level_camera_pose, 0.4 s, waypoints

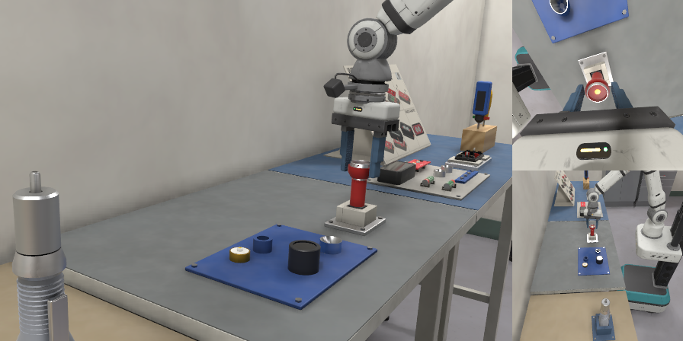R 196 213 955, -1 100 0, -70 -1 71, 51. Camera 1121, 1 23 97, 100 -4 0
R549553489499600500430499571051

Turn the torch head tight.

R549553489499600500402499482051
